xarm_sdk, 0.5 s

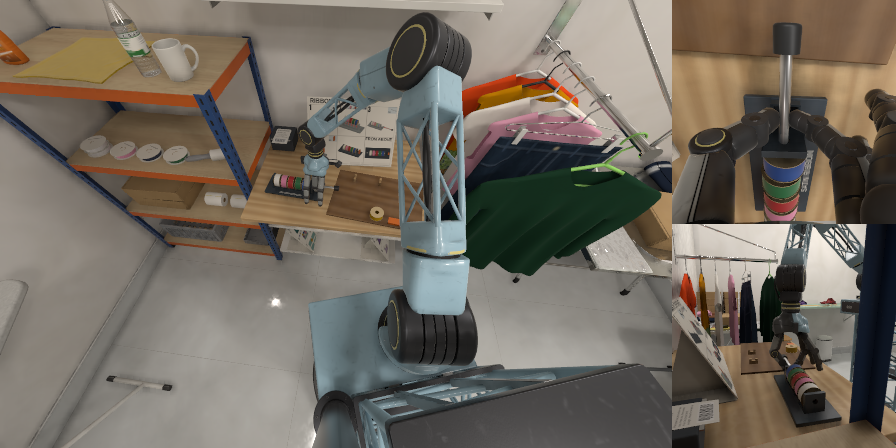R 734 139 52, 0 -1 -100, -92 39 0, 7, tips 0 -16 175, 30 95 176, 0 14 178, -30 94 176. Base. Camera 9 191 847, 53 -10 -84, -18 -98 0
arm.set_servo_cartesian([734.3, 138.7, 51.7, -179.8, -0.5, -112.8])
arm.set_gripper_position(39)
arm.move_thumb(0.0, -16.1, 175.1)
arm.move_index(30.3, 94.7, 176.3)
arm.move_middle(0.0, 14.1, 178.0)
arm.move_ring(-30.3, 94.5, 176.2)
base.move(0.0, 0.0, 0.0)

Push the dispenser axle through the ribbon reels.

arm.set_servo_cartesian([735.8, 143.5, 61.5, -179.7, -0.4, -112.8])
arm.set_gripper_position(80)
arm.move_thumb(0.0, -20.6, 174.9)
arm.move_index(30.3, 95.5, 176.3)
arm.move_middle(0.0, 17.9, 177.5)
arm.move_ring(-30.3, 94.2, 176.8)
base.move(-0.2, 0.0, 0.0)
